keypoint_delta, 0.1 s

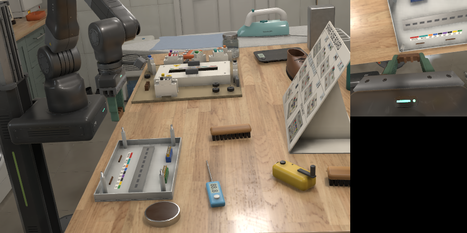R -207 471 1208, 0 100 1, -14 1 -99, 53. Base. Camera 1460, -4 38 92, 100 10 0

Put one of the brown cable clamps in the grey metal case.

R494517459494501487503499506 B500500500
